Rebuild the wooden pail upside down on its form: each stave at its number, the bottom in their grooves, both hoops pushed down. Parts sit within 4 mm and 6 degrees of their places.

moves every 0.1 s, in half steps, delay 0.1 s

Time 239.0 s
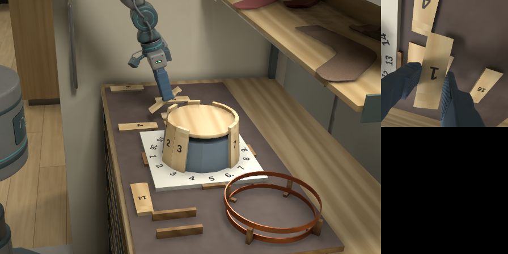C528 R489653597531595504475504597037e411517583

R488482446500494470500
R488484446503494471500
R488484436507494469500
R487488423509494466500
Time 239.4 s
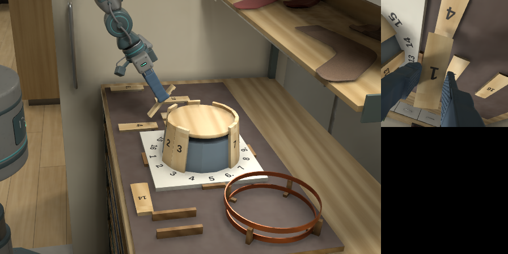C528 R487650586551586507472509596037e406512577

R490492413513494464500
R489494407516496465500
R489498402520498465500
R491500402520498465500
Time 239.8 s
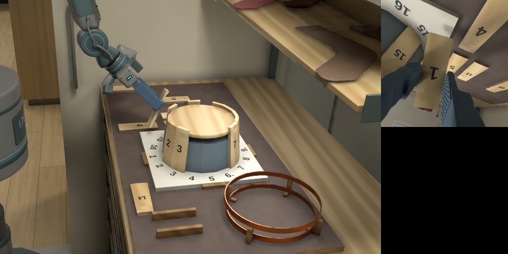C528 R484648569569571517470507595037e407513563

R492504399523498467500
R495502400524498468500
R494502403523496467500
R496500417519494468500
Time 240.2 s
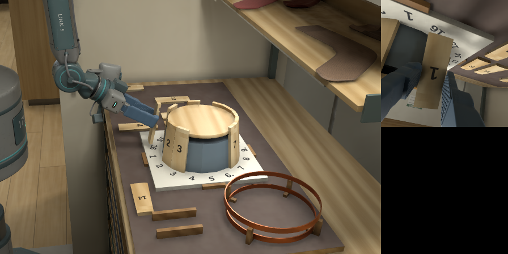C528 R482649549582550528469499595037e412524539

R498500444513494475500
R501500471508494484500
R501498491
hold
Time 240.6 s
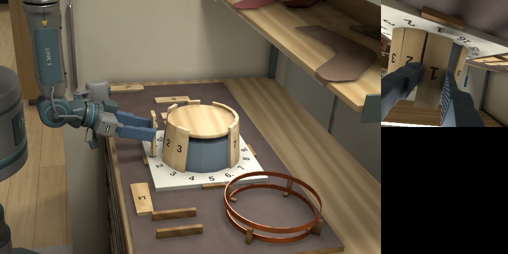C528 R482650536588532536464495593037e413536522

hold
hold
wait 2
R497498503
hold
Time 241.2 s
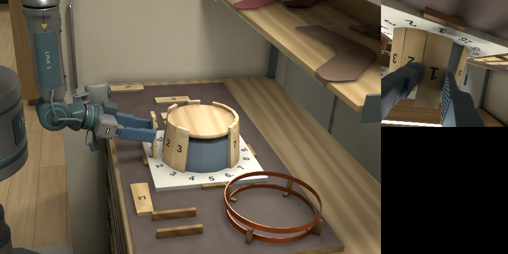C528 R482650535588531536463495593037e413536521

hold
hold
R514500507
R528504510499498498500
